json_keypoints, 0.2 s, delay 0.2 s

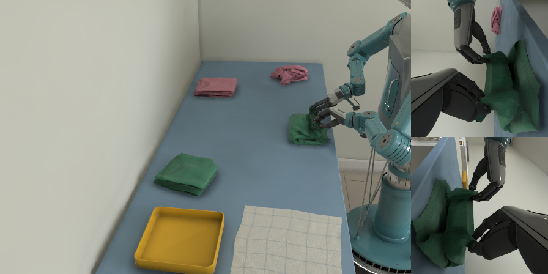R 410 -69 85, 81 1 -58, 30 85 43, 0, tips 16 37 125, 22 54 125, 3 51 127. L 408 68 85, 81 1 -58, -32 84 -43, 1, tips 17 -39 125, 23 -56 124, 8 -54 127. Base. Camera 555 1650 966, 18 -84 -52, -98 -18 -4
{"right": {"points": [312.0, -70.1, 154.7, 406.5, -77.7, 80.4, 412.6, -60.5, 89.1], "thumb": [16.1, 37.5, 124.7], "index": [22.3, 54.1, 124.6], "middle": [2.6, 51.3, 126.8]}, "left": {"points": [310.2, 66.9, 155.1, 404.4, 76.5, 80.6, 411.0, 59.1, 89.5], "thumb": [17.4, -39.1, 124.6], "index": [22.6, -55.7, 124.4], "middle": [8.3, -53.8, 126.9]}, "base": [0.0, 0.0, 0.000]}

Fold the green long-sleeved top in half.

{"right": {"points": [300.3, -70.4, 121.1, 409.8, -77.9, 71.5, 413.6, -60.9, 81.4], "thumb": [20.1, 72.6, 106.0], "index": [19.2, 34.5, 114.4], "middle": [5.6, 35.4, 117.8]}, "left": {"points": [296.9, 67.1, 120.3, 406.8, 76.7, 71.9, 410.8, 59.8, 81.8], "thumb": [19.4, -74.3, 106.0], "index": [19.5, -38.0, 116.2], "middle": [4.7, -37.7, 118.1]}}
